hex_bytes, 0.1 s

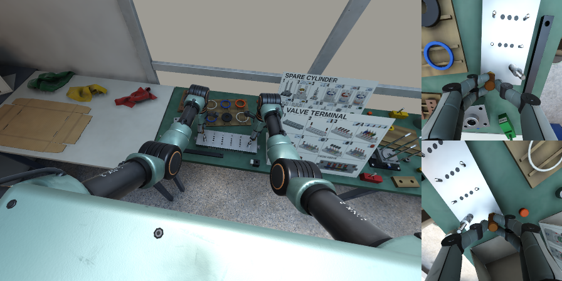R 220 717 449, 0 100 0, 56 0 83, 6, tips 0 -13 145, 12 11 145, -12 11 145. L -47 716 490, 0 100 0, -13 0 -99, 6, tips 0 11 146, 12 -12 146, -12 -11 146. Base. Camera 788, 0 86 51, 100 0 0

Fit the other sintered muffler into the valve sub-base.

8077FE801800800AB6FFF8008008008008008008008008007F78028018047FEAB6FFF800800800800800800800800800800800800
